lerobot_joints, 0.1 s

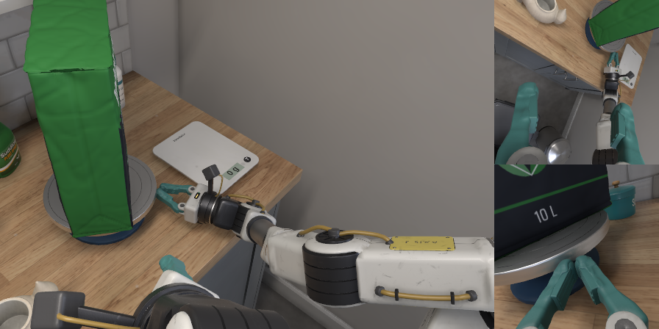R joints -32 108 -55 62 25 -63 -134, 688 -128 59, 95 31 0, 31 -95 0, 0. L joints 103 69 126 140 112 -58 69, 386 175 374, 60 -23 -76, 17 -90 41, 72. Torso joints 820. Camera 227 297 760, 38 -61 -70, -79 -61 10
{"right_j1.pos": -32.1, "right_j2.pos": 108.1, "right_j3.pos": -55.4, "right_j4.pos": 62.5, "right_j5.pos": 25.4, "right_j6.pos": -63.1, "right_j7.pos": -134.1, "right_grip.pos": 0, "left_j1.pos": 102.7, "left_j2.pos": 69.1, "left_j3.pos": 125.9, "left_j4.pos": 140.0, "left_j5.pos": 112.1, "left_j6.pos": -58.3, "left_j7.pos": 68.6, "left_grip.pos": 100, "t1.pos": 819.6}

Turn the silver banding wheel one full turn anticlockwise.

{"right_j1.pos": -29.3, "right_j2.pos": 108.8, "right_j3.pos": -56.3, "right_j4.pos": 58.4, "right_j5.pos": 24.8, "right_j6.pos": -61.4, "right_j7.pos": -134.4, "right_grip.pos": 0, "left_j1.pos": 102.7, "left_j2.pos": 69.2, "left_j3.pos": 125.9, "left_j4.pos": 140.0, "left_j5.pos": 112.1, "left_j6.pos": -58.4, "left_j7.pos": 68.5, "left_grip.pos": 100, "t1.pos": 819.5}
